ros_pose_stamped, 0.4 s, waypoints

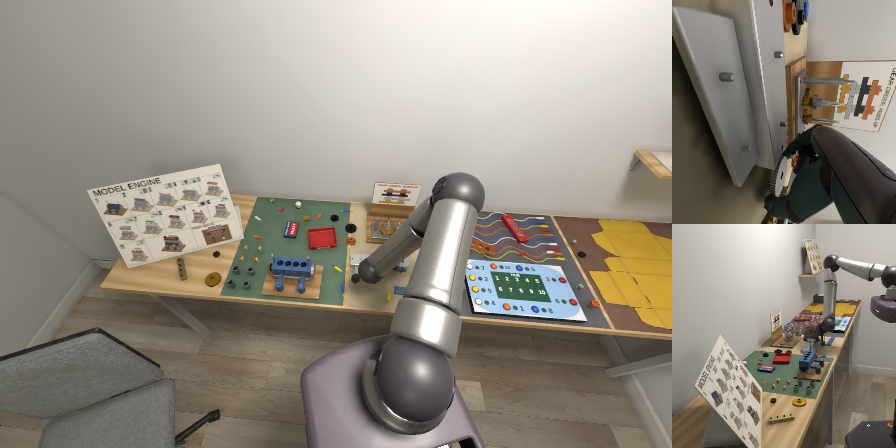R 456 -234 16, -15 -74 -66, 98 -20 0, 33, tips 15 13 125, 15 79 126, 6 43 74, -10 40 66, -21 39 60. Base. Camera 16 133 878, 61 -16 -78, -25 -97 0
pose: {position: {x: 0.4561, y: -0.2337, z: 0.0163}, orientation: {x: 0.706, y: 0.576, z: -0.318, w: 0.262}}
gripper: {position: 0.0331}
thumb: {thumb_x: 0.0152, thumb_y: 0.0130, thumb_z: 0.1248}
index: {index_x: 0.0152, index_y: 0.0788, index_z: 0.1258}
middle: {middle_x: 0.0061, middle_y: 0.0434, middle_z: 0.0741}
ring: {ring_x: -0.0097, ring_y: 0.0401, ring_z: 0.0662}
little: {little_x: -0.0212, little_y: 0.0389, little_z: 0.0595}
base: {forward: 0.0000, left: 0.0000, turn_left: 0.000}

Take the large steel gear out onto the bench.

pose: {position: {x: 0.4566, y: -0.2336, z: 0.0246}, orientation: {x: 0.709, y: 0.579, z: -0.313, w: 0.255}}
gripper: {position: 0.0161}
thumb: {thumb_x: 0.0151, thumb_y: 0.0216, thumb_z: 0.1238}
index: {index_x: 0.0156, index_y: 0.0675, index_z: 0.1243}
middle: {middle_x: 0.0062, middle_y: 0.0434, middle_z: 0.0716}
ring: {ring_x: -0.0097, ring_y: 0.0402, ring_z: 0.0637}
little: {little_x: -0.0207, little_y: 0.0389, little_z: 0.0575}
